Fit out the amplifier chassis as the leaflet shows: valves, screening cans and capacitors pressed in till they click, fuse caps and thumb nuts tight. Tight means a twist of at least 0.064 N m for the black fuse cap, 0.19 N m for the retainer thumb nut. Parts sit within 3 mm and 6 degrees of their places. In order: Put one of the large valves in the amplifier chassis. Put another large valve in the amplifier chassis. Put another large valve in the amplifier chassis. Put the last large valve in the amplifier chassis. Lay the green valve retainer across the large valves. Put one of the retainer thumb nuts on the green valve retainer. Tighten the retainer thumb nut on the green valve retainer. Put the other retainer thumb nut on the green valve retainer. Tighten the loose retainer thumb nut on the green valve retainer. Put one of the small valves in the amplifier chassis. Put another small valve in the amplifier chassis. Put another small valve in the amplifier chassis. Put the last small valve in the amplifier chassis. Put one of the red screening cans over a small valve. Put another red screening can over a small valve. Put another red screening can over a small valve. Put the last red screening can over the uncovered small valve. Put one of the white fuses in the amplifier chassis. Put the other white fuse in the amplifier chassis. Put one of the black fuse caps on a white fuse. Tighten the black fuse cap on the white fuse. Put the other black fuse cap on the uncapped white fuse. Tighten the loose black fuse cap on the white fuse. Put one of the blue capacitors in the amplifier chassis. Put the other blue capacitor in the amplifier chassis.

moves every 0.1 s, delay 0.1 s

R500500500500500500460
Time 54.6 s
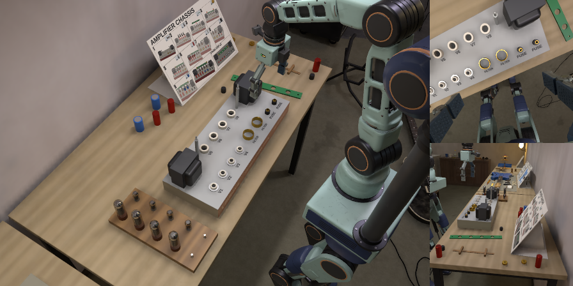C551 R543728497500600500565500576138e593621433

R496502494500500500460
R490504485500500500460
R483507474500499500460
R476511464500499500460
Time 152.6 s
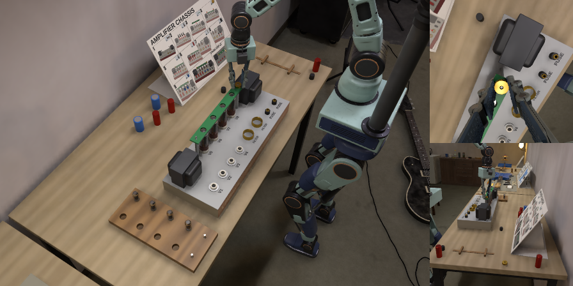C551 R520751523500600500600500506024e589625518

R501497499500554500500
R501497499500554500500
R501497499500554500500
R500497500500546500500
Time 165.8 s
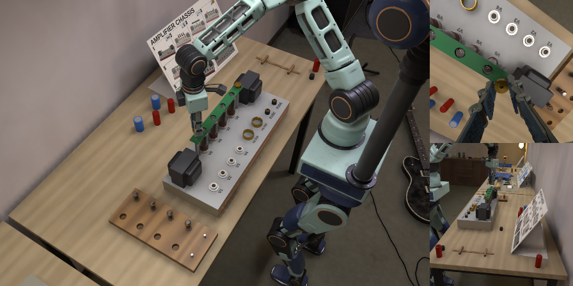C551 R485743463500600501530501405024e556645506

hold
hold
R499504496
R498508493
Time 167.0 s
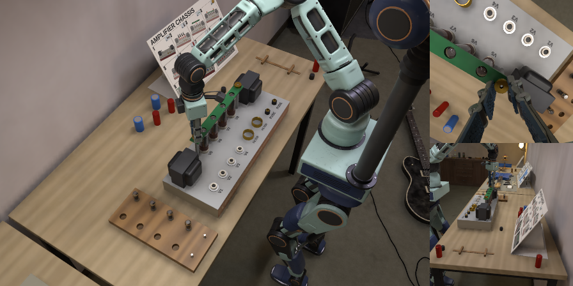C551 R484749461501600500530500405024e553648506

hold
hold
R500502500501522500500
R500502500501545501500
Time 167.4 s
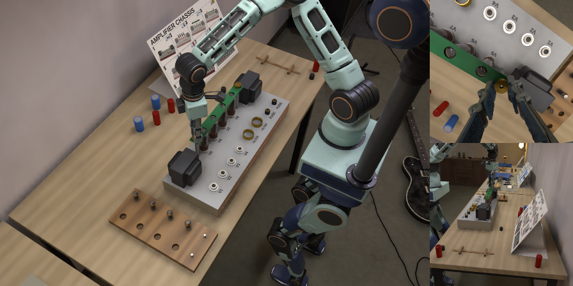C551 R484749461500600500526500403024e553648506

R500502500501553501500
R499502500501553501500
R499501500501554501500
R499501500501555501500
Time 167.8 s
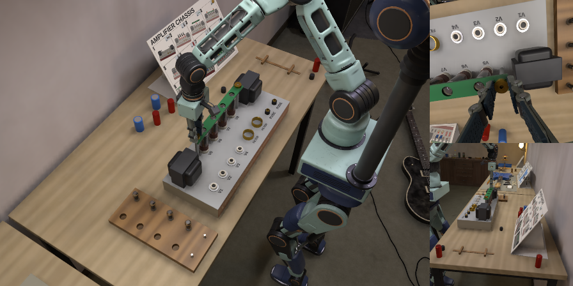C551 R484749461500600500449500414024e554641499

R499501500501553501500e502491483
R499501500501553500500
R499500500500554500500
R500500500501554501500
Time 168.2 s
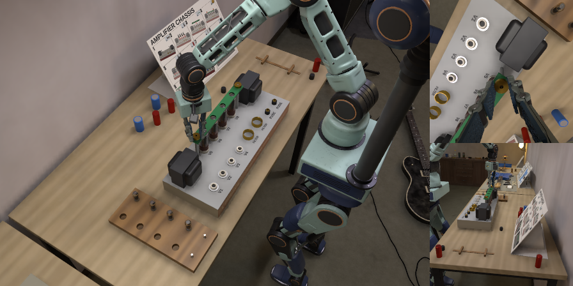C551 R484749461500600500402500478024e556637491

R500500500501553501500
R500500500501553501500
R500500500500553501500
R500499500500553501500
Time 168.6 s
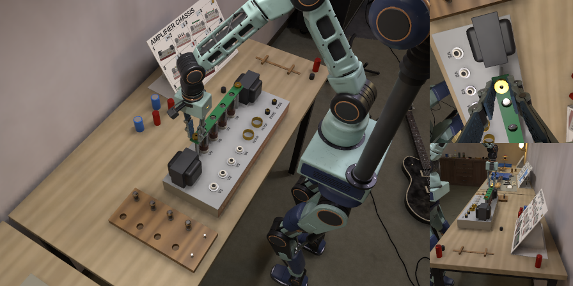C551 R484750461500600500417500556024e556633483

R500499500500553500500
R500499500501553500500
R500499500501552501500
R500499500500552501500
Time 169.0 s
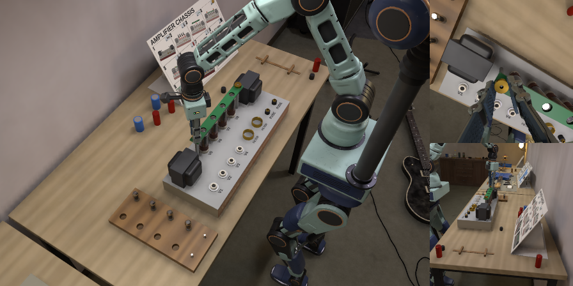C551 R484750461500600500483500599024e557632476

R500499500500553500500
R500498499500553500500
R500498499500553500500
R500498499500553500500
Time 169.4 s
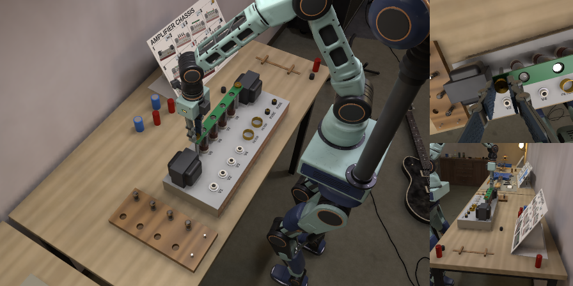C551 R484750462500600500560500580024e557630471

R500498499501554500500
R499498499501552500500
R499498499500553501500
R499498499500553501500
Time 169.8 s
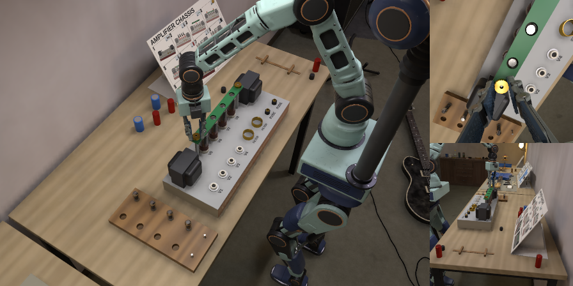C551 R484750462500600500599500511024e557630466

R499497499500552500500
R499497499500552500500
R499497498500553501500
R499497498500553501500
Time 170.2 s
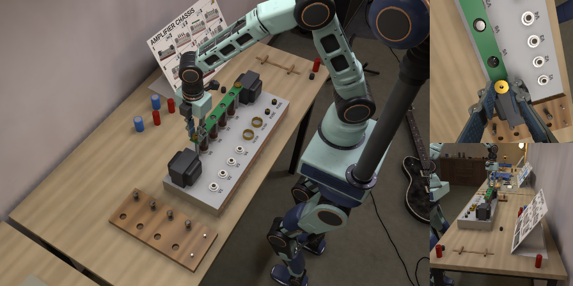C551 R485750462500600500583500444024e558630461

R498497498500553500500
R498497499500549500500e500500494
R498497499500530501500
R498497499500510501500
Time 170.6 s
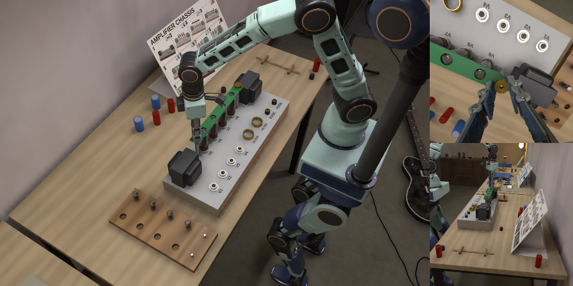C551 R485750462501600500513500401024e557630457

hold
hold
R498497499500500501522
hold
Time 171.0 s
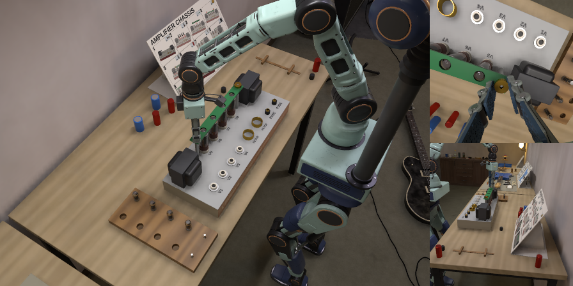C551 R485750462500600500509500400024e558630457

R499497499500499500500
hold
hold
hold
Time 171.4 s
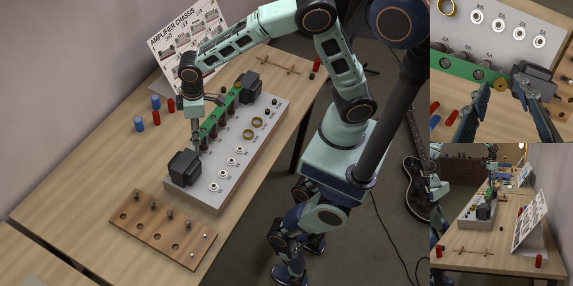C551 R484749462500600500509500400047e558629457

R500500500500496500500
R500500500500478500500
R500500500500458500500
R500500501500450500500
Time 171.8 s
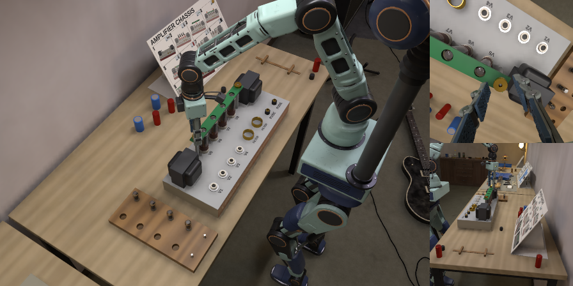C551 R484749462500600500532500405046e558629457

R500500501500448500500
R500500500500449500500
R500500500500449500500
R500500500499449500500
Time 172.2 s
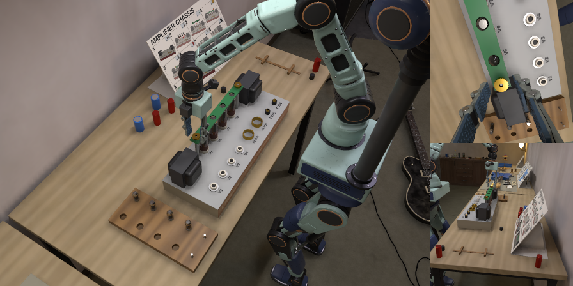C551 R484749462500600501590500456046e558629461

R500500500499448500500
R500501500500448500500
R500501500500448500500
R500500500500449500500e499501514
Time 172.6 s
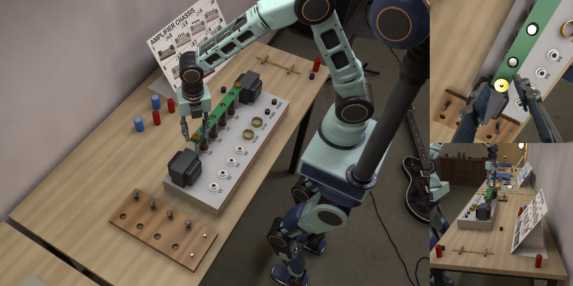C551 R484749461500600500594500533046e558630466

R500500500500448500500
R500500500500449499500
R500500500500448499500
R500500500500449500500
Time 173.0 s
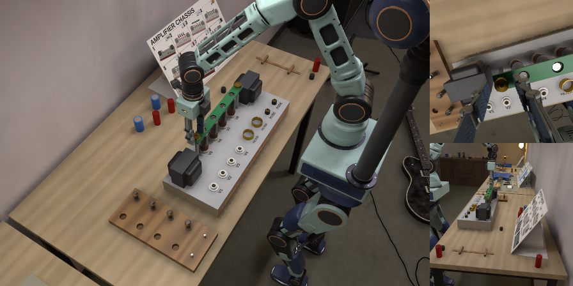C551 R484749461500600500542500591046e557630471

R501500500500449500500
R501501500500449499500
R500501500500448499500
R499500500499448499500
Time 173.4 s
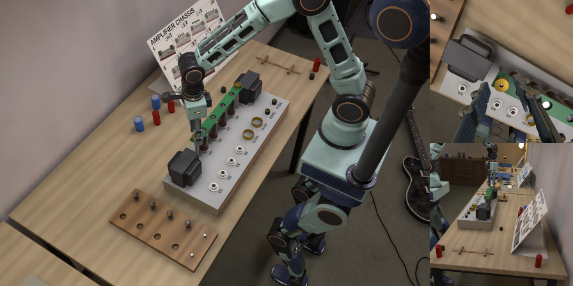C551 R484749461500600501465500594046e557631476

R500500500499449500500e499505517
R500501501500449500500
R501500501500448499500
R500500500500449499500
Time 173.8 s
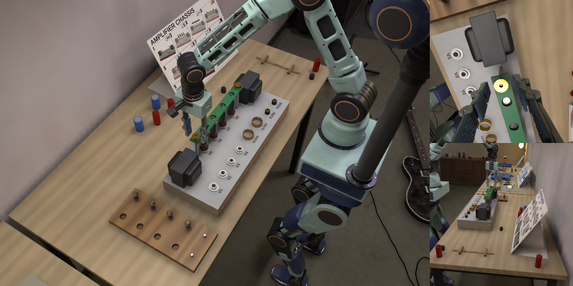C551 R484749462500600500409500541046e557633483

R500501500500449500500
R500501500500449500500e498509519
R500500499500448499500
R500500500499448499500
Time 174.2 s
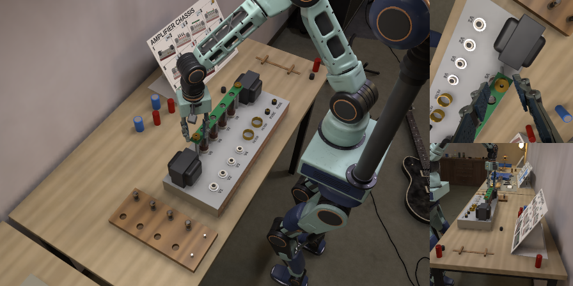C551 R484749461500600500403500474046e556636490

R500500500499449499500
R500501500500448499500
R500501500500449499500
R500501500499449499500
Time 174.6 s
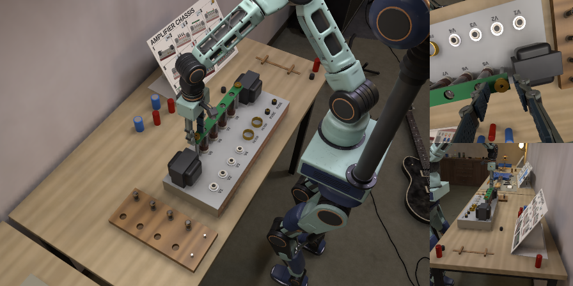C551 R484749461500600500451500413046e554641498

R500500500499448500500
R500500500500448500500
R501500500500452499500
R500501500500470499500e496513512
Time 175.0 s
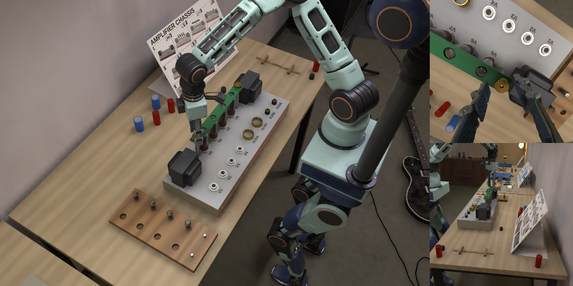C551 R484749461500600500537501407046e553647505

hold
hold
hold
R500500500500500500467
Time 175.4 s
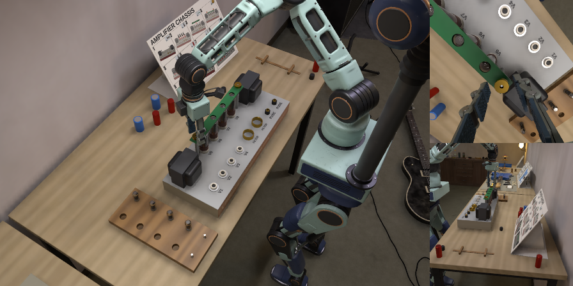C551 R484749461500600501552501415046e552650509

hold
hold
hold
R500500500
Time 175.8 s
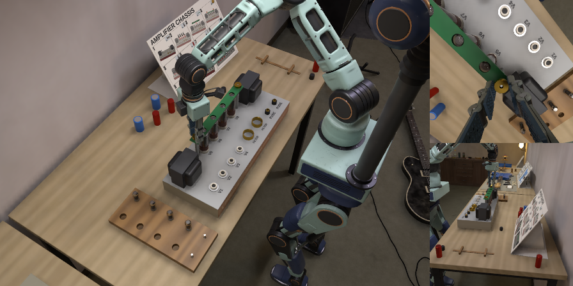C551 R484749461500600500552500415025e552650508

hold
R500500500500512500500
R500500500500533500500
R500500500500547501500
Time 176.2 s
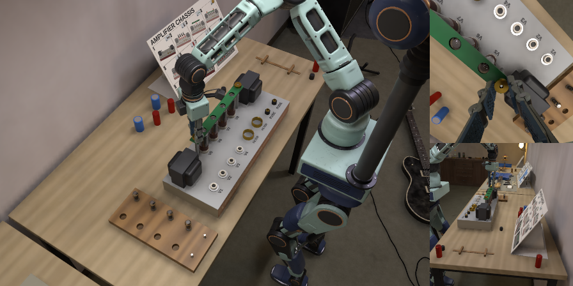C551 R484749461500600500539500408024e552649508

R500500500500551501500
R500499500501552501500
R500499501501552501500
R500499501501551501500
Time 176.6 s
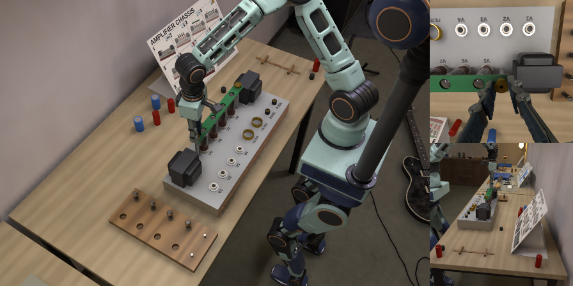C551 R484749461500600500463500407024e554643500

R500499501501551501500
R500499501501552501500
R500499501501552501500
R501499501501551500500
